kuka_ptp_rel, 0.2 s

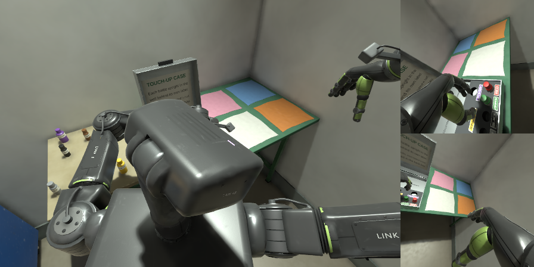R joints 24 117 20 92 116 -94 11, 315 -451 1197, 0 0 -100, 100 0 0, 96, tips 15 -12 123, 21 106 124, 4 106 125, -13 107 122, -28 104 102. L joints 95 9 -83 104 58 -85 76, 453 -100 930, 5 -4 -100, -94 32 -6, 34, tips 15 -22 124, 24 -71 126, 6 -71 125, -10 -40 66, -21 -39 59. Torso joints 293. Base. Camera -129 -58 1497, 73 1 -68, 1 -100 -1

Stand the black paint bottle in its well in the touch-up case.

L: PTP_REL {A1 0.34, A2 5.63, A3 1.68, A4 4.61, A5 1.42, A6 -1.33, A7 -0.69}
